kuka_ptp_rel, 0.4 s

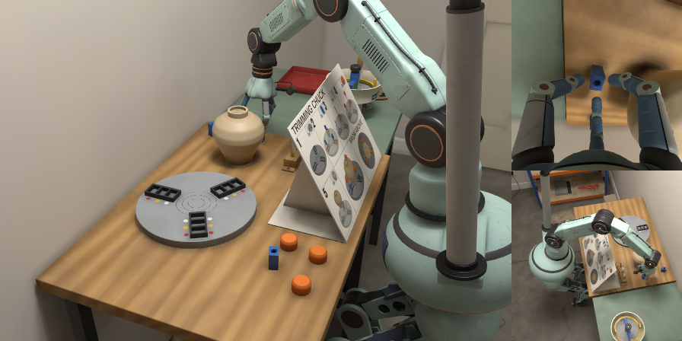R joints 30 38 81 13 54 -108, 489 -270 58, 2 9 -100, 32 94 9, 41, tips 0 -29 146, 24 14 146, -24 14 146. Torso joints 198. Base. Camera -48 1036 766, 33 -78 -53, -92 -39 0

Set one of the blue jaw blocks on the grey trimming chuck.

PTP_REL {A1 -0.36, A2 1.70, A3 0.39, A4 0.31, A5 -2.11, A6 -0.21}
GRIP(30.6)
SET_thumb({thumb_x 0.0, thumb_y 9.1, thumb_z 0.0})
SET_index({index_x -6.8, index_y -3.8, index_z -0.1})
SET_middle({middle_x 6.8, middle_y -3.8, middle_z -0.1})
